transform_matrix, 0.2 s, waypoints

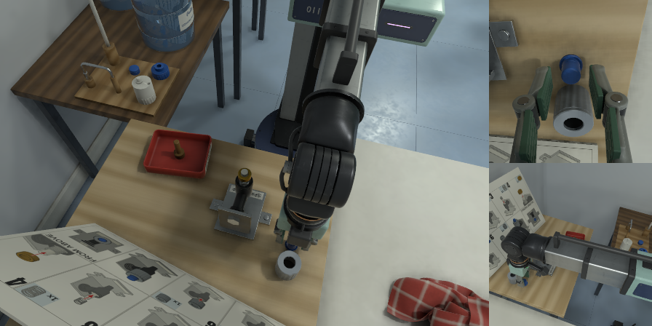R 695 7 37, 0 0 -100, 0 100 0, 35. Camera 922 -32 617, -52 -13 -84, -28 96 2
matrix: -1.000 0.004 0.001 0.695 0.004 1.000 -0.002 0.007 -0.001 -0.002 -1.000 0.037; gripper: 0.035

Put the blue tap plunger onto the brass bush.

matrix: -1.000 -0.005 0.004 0.695 -0.005 1.000 -0.001 0.007 -0.004 -0.001 -1.000 0.023
